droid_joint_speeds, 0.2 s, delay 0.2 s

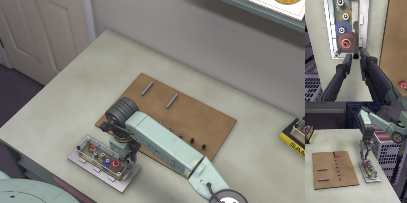R joints 40 105 -74 129 -68 93 -7, 536 162 83, 0 -1 -100, 99 14 0, 18. Torso joints 599. Base. Camera 148 -277 1148, 46 40 -80, 66 -75 1

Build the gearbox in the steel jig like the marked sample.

[0.11, -0.07, -0.05, -0.43, -0.13, 0.16, -0.57, 0.83, 0.000, 0.000, 0.000, 0.00]
